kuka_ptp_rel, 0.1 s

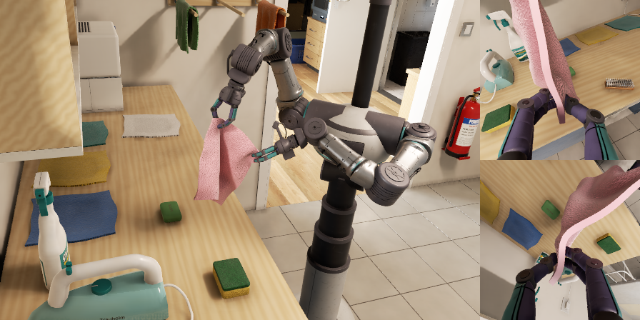R joints 167 16 9 83 -35 -72 -83, 366 -271 302, 26 -26 -93, -2 96 -28, 1, tips 0 -6 96, 8 7 97, -8 7 97. L joints 80 -3 108 107 38 67 -58, 297 -191 199, 46 -76 -45, -88 -37 -29, 0, tips 0 4 94, 8 -4 95, -8 -6 95. Torso joints 333. Camera 1260 206 740, -80 -37 -47, -45 89 6

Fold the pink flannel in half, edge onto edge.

R: PTP_REL {A1 0.62, A2 5.40, A3 5.09, A4 2.72, A5 -7.31, A6 -2.47, A7 12.14}
R: GRIP(0.0)
L: PTP_REL {A1 1.90, A2 1.69, A3 0.20, A4 -0.97, A5 4.62, A6 -0.54, A7 -5.22}
